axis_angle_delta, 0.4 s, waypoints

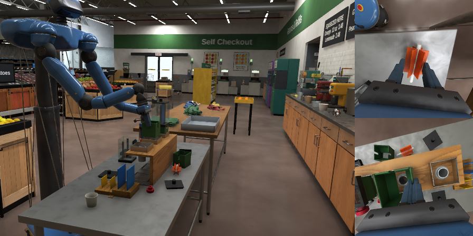R 651 -41 301, 31 0 -95, 0 -100 0, 4. L 366 586 53, -1 -1 -100, 22 98 -1, 47. Base. Camera 1232 -1535 634, -26 95 -18, 96 26 3

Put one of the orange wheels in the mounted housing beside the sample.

right position: 0.0 0.0 0.1; rotation: 0.98 -0.22 -0.03 0.2; gripper: 0.0
left position: 0.0 0.0 -1.0; rotation: 0.76 -0.65 -0.08 0.1
base: 0.0 0.0 0.0
